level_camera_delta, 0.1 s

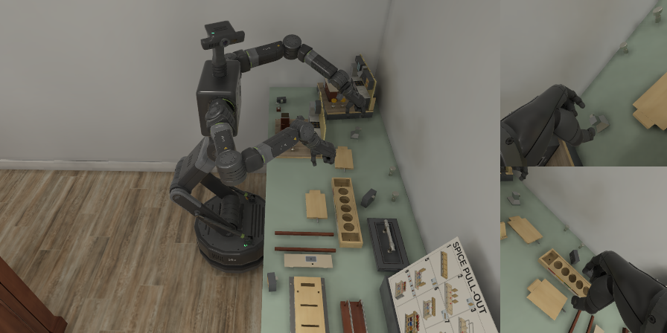R 261 1053 1105, 0 100 0, 99 0 12, 34, tips 15 13 124, 15 80 125, 6 44 75, -10 40 66, -22 39 60. L 497 1155 1559, 1 100 10, -96 -2 30, 29, tips 15 -16 124, 15 -78 125, 6 -44 74, -10 -41 66, -22 -39 60. Base. Camera 2124, -2 69 72, 100 3 0

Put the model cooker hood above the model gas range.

R500500500500500500500t500499500i500500500m500500499r500500500l500500500 L531551522493496500501t500500500i500499500m500500499r500500500l500500500 B500500500
